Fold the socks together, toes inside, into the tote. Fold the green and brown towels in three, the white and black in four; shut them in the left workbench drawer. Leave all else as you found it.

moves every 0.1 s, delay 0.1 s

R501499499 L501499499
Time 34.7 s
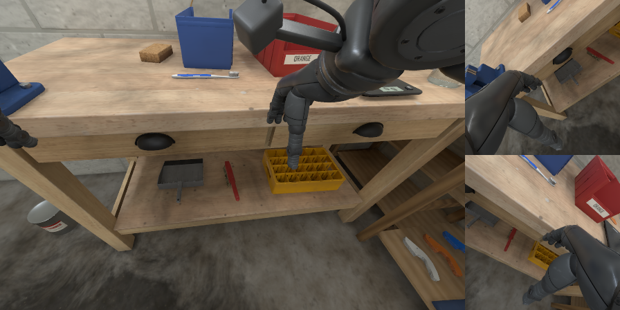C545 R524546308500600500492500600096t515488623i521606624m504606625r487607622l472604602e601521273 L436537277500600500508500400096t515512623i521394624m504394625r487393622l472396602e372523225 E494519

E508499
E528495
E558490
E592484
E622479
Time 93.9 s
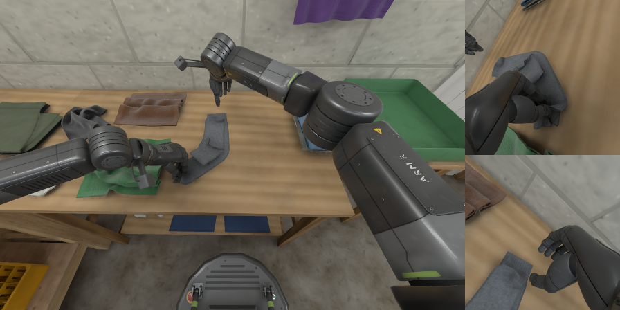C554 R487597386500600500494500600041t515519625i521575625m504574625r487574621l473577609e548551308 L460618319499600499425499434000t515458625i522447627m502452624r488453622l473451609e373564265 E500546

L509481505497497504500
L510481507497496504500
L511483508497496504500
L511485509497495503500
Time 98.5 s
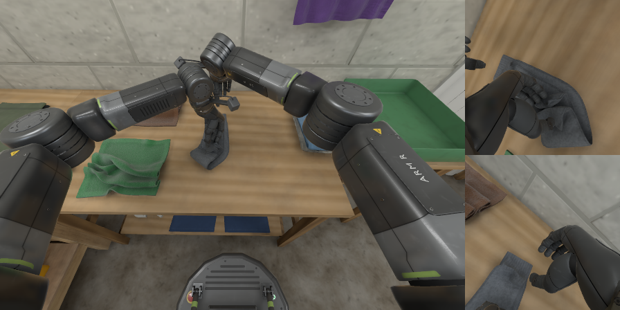C554 R487597386500600500494500600041t515519625i521575625m504574625r487574621l473577609e547551308 L483613347481591463458458419037t515479624i521427625m504428625r488428622l472426609e416561303 E500546

L502499501
L502499501
hold
hold
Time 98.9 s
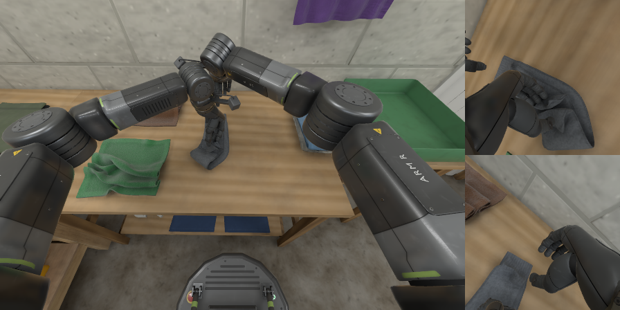C554 R487597386500600500494500600041t515519625i521575625m504574625r487574621l473577609e547551308 L483613348481591463458458419036t515479625i521428626m504428625r488428622l472426609e416561303 E500546

hold
hold
L499488498502501499500
L498478496504502498500
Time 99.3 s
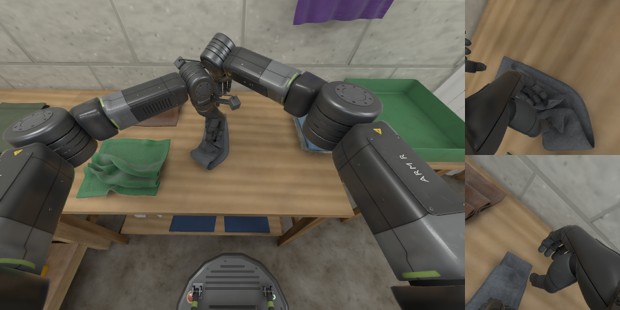C554 R487597386500600500494500600041t515519625i521575625m504574625r487574621l473577609e547551308 L483613348481591463458458419036t515479625i521428626m504428625r488428622l472426609e417561303 E500546

L494467493508503496500
L491465490509504495500
L487467488509503495500e471488488
L484473487508501495500e471489486
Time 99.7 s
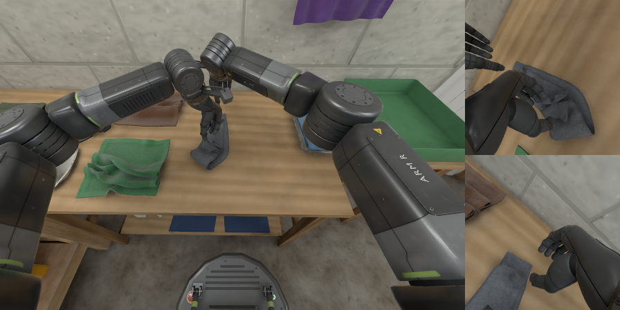C554 R487597386500600500494500600041t515519625i521575625m504574625r487574621l473577609e547551308 L481601346484595473453469418036t515479625i521428626m504428625r488428622l472426609e410558301 E500546

L479478485507500496500
L475479484507500496500
L471481481507500496500
L467484479507500496500
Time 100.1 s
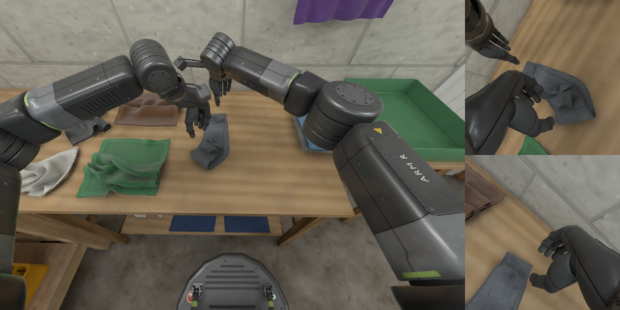C554 R487597386500600500494500600041t515519625i521575625m504574625r487574621l473577609e547551308 L473593341490598483451480415036t515479625i521428626m504428625r488428622l472426609e398554294 E500546

L463486477507500496500
L459488475507500496500
L455490473507500496500
L453492472507500496500
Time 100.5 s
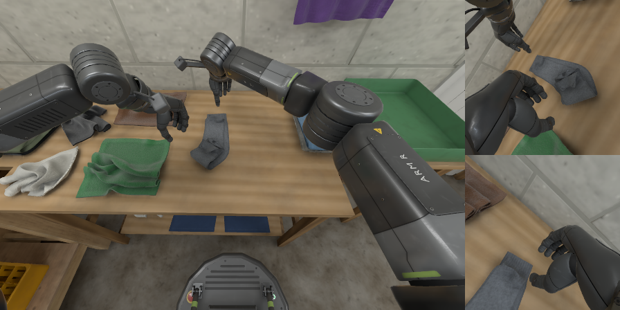C554 R487597386500600500494500600041t515519625i521575625m504574625r487574621l473577609e548551308 L458588333496600493450492414036t515479625i521428626m504428625r488428622l472426609e382554281 E500546

L460495476506500497500
L470497482504500498500
L485498490
hold
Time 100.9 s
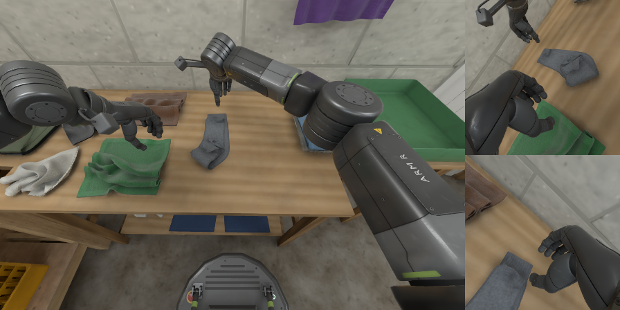C554 R487597386500600500494500600041t515519625i521575625m504574625r487574621l473577609e548551308 L444587326500600500450500413036t515479625i521428626m504428625r488428622l472426609e370554261 E500546

L501499499
hold
hold
R498503500t500495500i500504500m500505500r500505500l500505500
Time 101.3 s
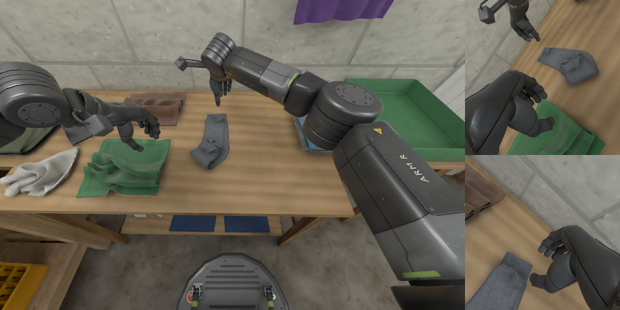C554 R487597386500600500494500600041t515519625i521575625m504574625r487574621l473577609e548551308 L443587325500600500450500413036t515479625i521428626m504428625r488428622l472426609e369554258 E500546

R495509501
R492517502
R490521502
R491523502500501500500
